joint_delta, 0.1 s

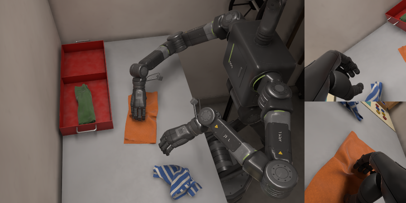R joints 47 27 -55 83 76 -65 -42, 477 -56 16, 0 3 -100, 18 98 3, 64, tips 15 7 124, 21 86 125, 4 86 125, -12 87 121, -28 89 109. L joints 91 72 -98 140 36 -74 83, 408 254 193, 21 1 -98, -97 -9 -21, 21, tips 15 -28 124, 21 -64 125, 4 -65 125, -12 -65 122, -28 -67 109. Torso joints 359. Base. Camera 572 825 1234, -10 -61 -79, -99 16 0

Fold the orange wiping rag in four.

R499499499500499502500505t500496501i500504501m500505501r500504500l500504499 L500500500500500500500499t500500500i500500500m500500500r500500500l500500500 B500500500
